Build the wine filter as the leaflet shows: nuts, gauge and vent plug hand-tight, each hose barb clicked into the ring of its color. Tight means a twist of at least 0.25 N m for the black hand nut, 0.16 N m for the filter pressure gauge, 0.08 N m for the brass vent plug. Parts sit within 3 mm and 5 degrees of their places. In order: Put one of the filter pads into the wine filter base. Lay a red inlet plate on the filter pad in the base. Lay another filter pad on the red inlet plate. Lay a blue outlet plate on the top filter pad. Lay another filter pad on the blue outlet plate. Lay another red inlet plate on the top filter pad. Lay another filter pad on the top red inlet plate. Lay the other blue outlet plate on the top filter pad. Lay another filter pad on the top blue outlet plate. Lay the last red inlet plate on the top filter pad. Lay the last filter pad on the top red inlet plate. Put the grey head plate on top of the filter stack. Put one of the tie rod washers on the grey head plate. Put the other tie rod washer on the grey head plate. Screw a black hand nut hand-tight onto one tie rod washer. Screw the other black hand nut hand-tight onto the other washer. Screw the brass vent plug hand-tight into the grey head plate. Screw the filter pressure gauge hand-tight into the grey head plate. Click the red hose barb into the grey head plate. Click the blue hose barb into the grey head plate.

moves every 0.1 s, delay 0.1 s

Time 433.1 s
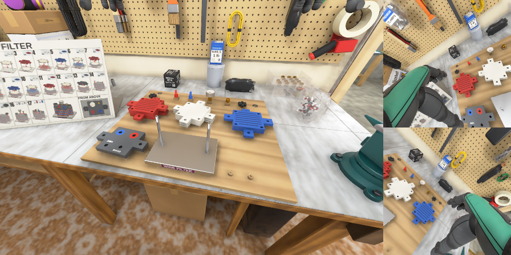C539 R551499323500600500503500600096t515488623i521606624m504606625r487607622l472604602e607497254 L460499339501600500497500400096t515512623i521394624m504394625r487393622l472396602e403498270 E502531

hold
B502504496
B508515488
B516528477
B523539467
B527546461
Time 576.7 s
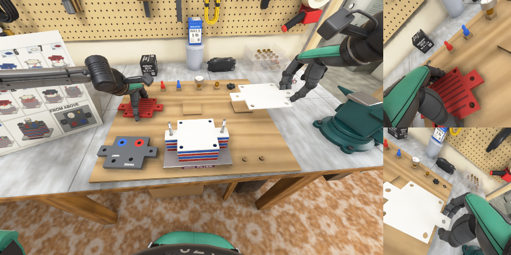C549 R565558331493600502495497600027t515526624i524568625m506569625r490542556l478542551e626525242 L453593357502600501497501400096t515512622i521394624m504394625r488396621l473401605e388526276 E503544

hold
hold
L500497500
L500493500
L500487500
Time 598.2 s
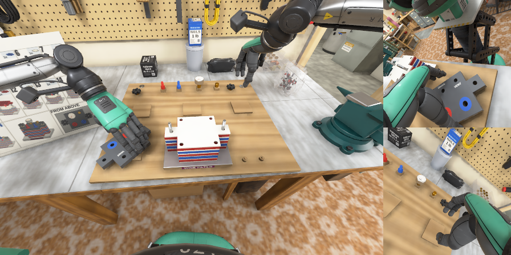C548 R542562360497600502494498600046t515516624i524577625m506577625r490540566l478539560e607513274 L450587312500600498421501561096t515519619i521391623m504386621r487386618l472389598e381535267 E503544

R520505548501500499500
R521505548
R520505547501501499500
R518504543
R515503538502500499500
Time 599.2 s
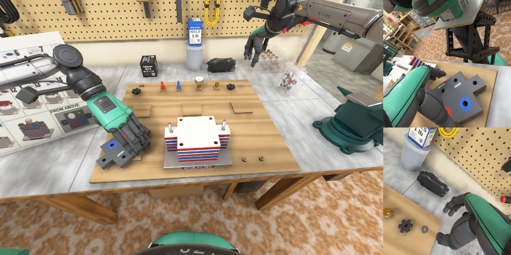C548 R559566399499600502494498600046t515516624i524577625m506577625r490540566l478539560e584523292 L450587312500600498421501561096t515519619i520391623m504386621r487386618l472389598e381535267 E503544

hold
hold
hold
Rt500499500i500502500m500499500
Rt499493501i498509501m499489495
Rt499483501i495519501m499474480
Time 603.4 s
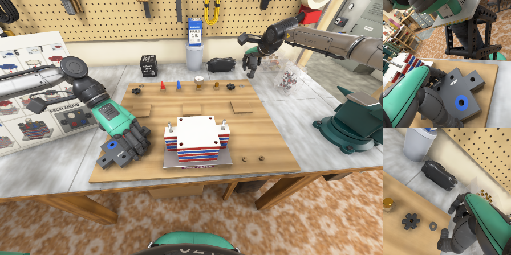C548 R559582399500600503494497600021t516522607i517572608m506543574r490540566l479539560e585528292 L451593312502600499421503561096t515513622i521395624m503396625r487398622l473403606e381537266 E503544

R500516500
R500529500
R499529500
R499520500
R500510500
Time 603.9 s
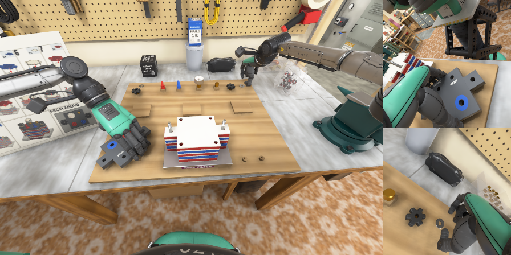C548 R559592399500600502494498600021t516522607i517572608m506543574r490540566l479539560e585532292 L451593312502600499421503561096t515513622i521395624m503396625r487398622l473403606e381537266 E503544

hold
Lt498488503m502506501
hold
R500501500
R500506501
R500511502
R499512502
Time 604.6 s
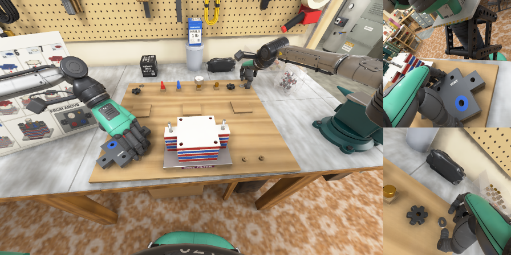C548 R559595399500600503494497600021t516522607i517572608m506543574r490540566l479539560e585534293 L451592312502600499421502561096t514514622i522395625m503396625r487398622l473403606e381537267 E503544

R499511501
R499507500
hold
Rt501499501 Lt501486503
hold
Rt501502501i500497500 L499501501
R500503500t501504500i500495500 L499498501
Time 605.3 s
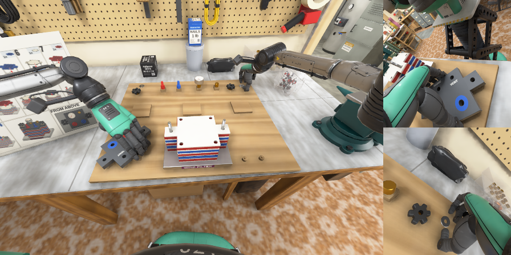C548 R559598400499600503494497600021t516522606i517572607m506543574r490540566l479539560e583536294 L451592312502600499421502561096t514513622i521395624m503396625r487397622l473403606e381537267 E503544

R499502500 L499494501
R499501500i501495500 L499486501
Rt501502501i501496501 L499480500
R500501499t501502501i501496501 L500480499500500500500t498488502
Rt501503500i500495500 L501481499e500492500
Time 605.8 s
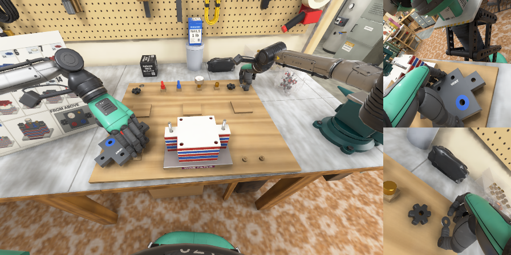C548 R559598399500600502494498600013t517526606i518565607m506543574r490540566l479539560e584536293 L451588312502600499421502561096t516513623i522395624m504397625r487397621l473403606e381536266 E503544

Rt500503500i500495500 L501488500
Rt500504500i500495500
Rt500500499i500499500
Rt500503498i500497498m500500498r500500498l500500498
Rm500500497r500500497l501500497
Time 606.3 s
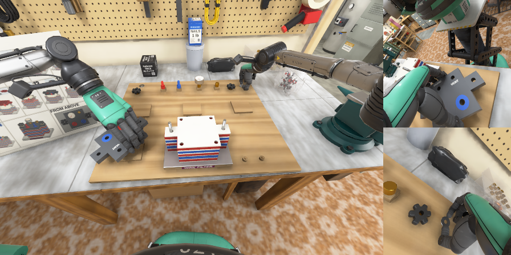C548 R559598399500600503494497600010t517528606i518562608m506543574r490540566l479539560e584536293 L451583312502600499421502561096t516512623i522395624m504397625r487397621l473403606e381534266 E503544

Rt500504499i501496498m500500497r500500497
Ri501495498m500500497r500500497l501501497
Rm500500497r500500497 L500499500
R500501500 L500498500t497489502m500505500r501505501
R500498500m500500497r500500497l500500498 L500491500
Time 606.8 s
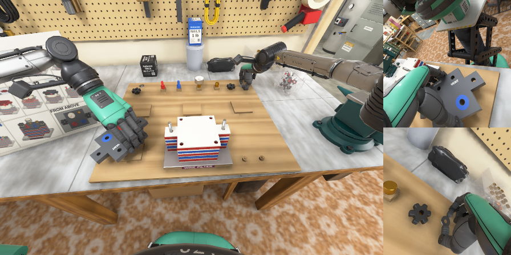C548 R559598399500600503494497600009t518529607i518563608m506544569r490540561l479540555e584536293 L451583312502600499421502561096t516512623i522395624m504397625r487397621l473403606e381534266 E503544

R500493500 L501483500
R500488500m500500497r500501498l500501498 L501472500
R500485499 L503463499
R500479499 L509460500
R501474500m500501499r499501499 L514464500500499500500
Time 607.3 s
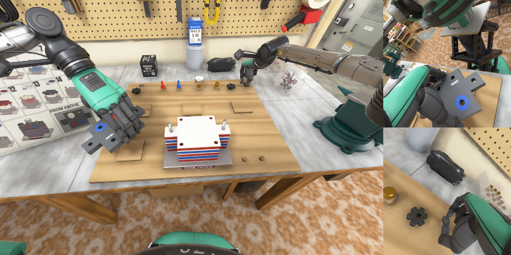C548 R559593399500600503494497600009t518529607i518563608m506544565r490541559l479541553e585534293 L452570312502600500421502561096t515513622i522395625m504397625r488397621l473403606e381532266 E503544

R501476500 L514476500500492500500
R500481500 L511487500499485500500
R499489499 L509492499499482500500e495495492
L509493499500482500500
L510494499500481500500
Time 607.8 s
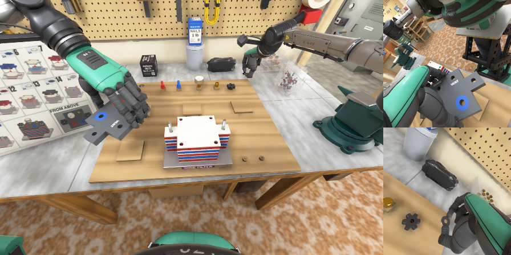C549 R559583399500600503494497600009t518529607i518563608m506545565r490542558l479541553e586529292 L458560312502600499410502543096t515513622i522395625m504397625r488397621l473403606e382528267 E503544

R501500500 L511495500499481499500
L512496500500482499500
L512496499500482500500
L513497499500481500500
L514497499500481500500
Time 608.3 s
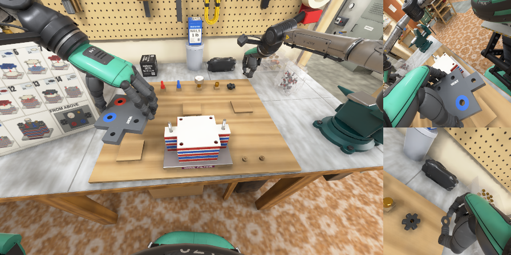C549 R559583399500600502494497600009t518529607i518563608m506545565r490542558l479541553e585529292 L464558312502600498400502509096t515513622i522395625m504397625r488397621l473403606e380528263 E503544

L514498499500482500500
L515499500500482500500
L515499500499481499500
L515499499499481499500
L515499499500482500500t499489502m499504500e502493502
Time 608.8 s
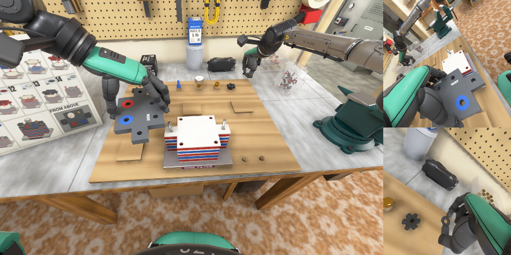C549 R559583399500600502494497600009t518529607i518563608m506545565r490542558l479541553e585529292 L472558312503600498403502474096t515513622i522395625m504397625r488397621l473403606e379527262 E503544

L515499499500482500500e503492504
R500500500501500500500 L515498499500481500500e504493506
L515499499500481500500e505493508
L515499499500482500500e507491510
L515499499500482499500e508489510
